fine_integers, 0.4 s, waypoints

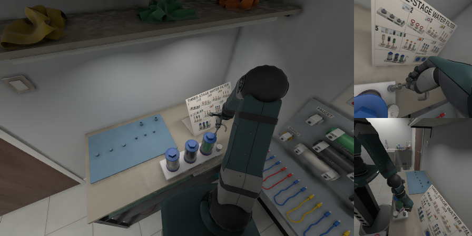R 508 -199 178, -24 11 -97, 87 -42 -26, 0, tips 15 38 124, 24 51 125, 6 56 126. Base. Head -10 49. Camera 17 159 893, 65 -11 -75, -17 -98 0
50845,-19908,17784,-24631,-15541,2077,0,1540,3844,12434,2369,5071,12496,575,5586,12587,0,0,0,-1747,8545

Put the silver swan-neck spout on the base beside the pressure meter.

50088,-19078,17785,-25313,-16050,1347,0,1390,4443,12238,2366,4903,12454,627,5082,12384,-1,0,1,-1739,8542
